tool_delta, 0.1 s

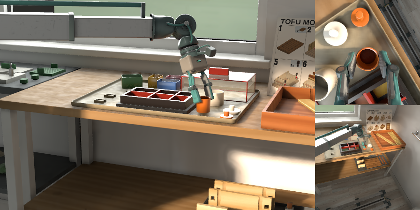R 142 409 1579, 27 90 -33, -78 0 -62, 42. Base. Camera 467, 0 27 96, 100 0 0

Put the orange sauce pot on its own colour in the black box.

R508500465502500496492
